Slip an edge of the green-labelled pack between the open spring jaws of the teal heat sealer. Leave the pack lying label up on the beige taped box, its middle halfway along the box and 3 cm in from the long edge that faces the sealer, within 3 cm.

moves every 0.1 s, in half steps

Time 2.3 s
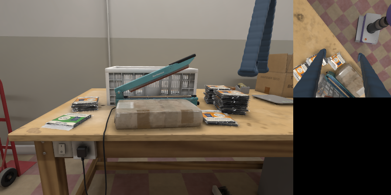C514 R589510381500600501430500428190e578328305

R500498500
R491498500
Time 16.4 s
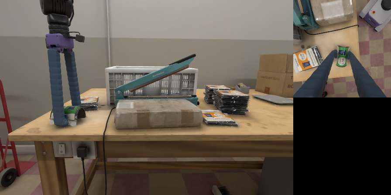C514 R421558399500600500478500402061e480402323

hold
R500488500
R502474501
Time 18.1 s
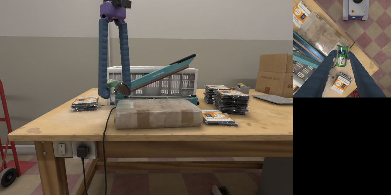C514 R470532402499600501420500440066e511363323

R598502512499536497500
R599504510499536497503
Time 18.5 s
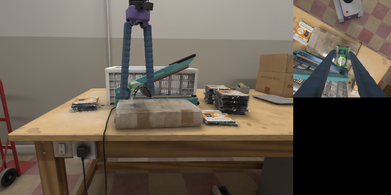C514 R492534405499600500407499464074e523360326

R584502510499534497500
R569502507501530498504
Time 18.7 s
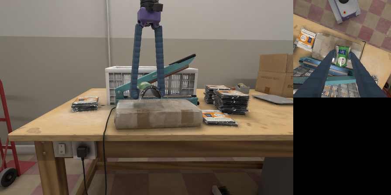C514 R502535406499600500403499477078e528359328

R548500505501522498500
R532498502501516498500
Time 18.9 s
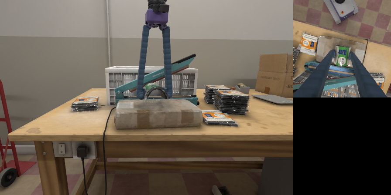C514 R507535407499600500401499486083e532359329

R515498500
hold
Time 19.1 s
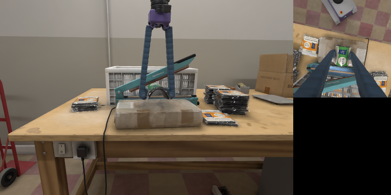C514 R509535407499600500401499489083e533358329

R503496499499500497500
R501496498
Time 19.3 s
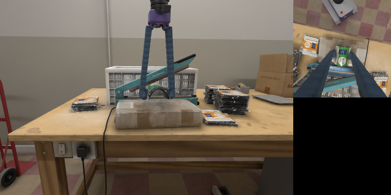C514 R509535407500600500401500489083e532359329

hold
hold
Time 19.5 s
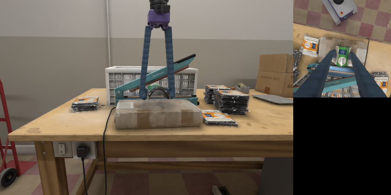C514 R509535407500600500401500490083e532359329

R501498507
R501500518
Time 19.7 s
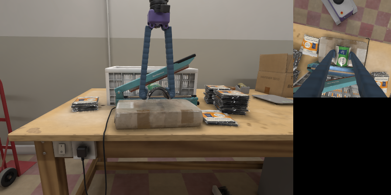C514 R509536408500600500401500489083e532359329

R502504529500502500500
R503506541
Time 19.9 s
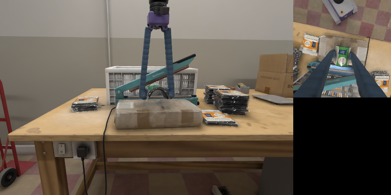C514 R509536411500600499400500490083e532362331

R503506547
R502506549
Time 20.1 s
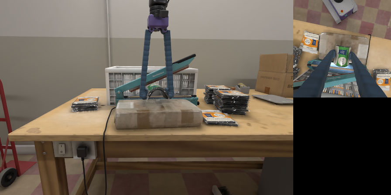C514 R509537416500600499400500490083e532367334

R501504547
R498502543
